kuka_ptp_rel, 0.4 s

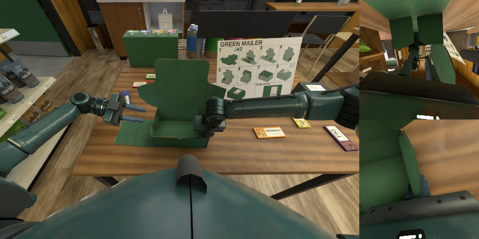R joints 81 29 -108 106 58 -69 85, 455 -85 21, 30 1 -95, 2 -100 -1, 9. L joints 29 52 -38 88 132 -68 74, 451 173 118, 2 -96 -27, 94 -7 32, 32. Torso joints 353. Base. Head 3 50. Camera 105 5 516, 64 4 -77, 6 -100 0

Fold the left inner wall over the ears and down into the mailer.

R: GRIP(0.0)
L: PTP_REL {A1 0.58, A2 2.69, A3 1.91, A4 0.83, A5 -4.64, A6 -2.94, A7 -11.16}
L: GRIP(22.0)
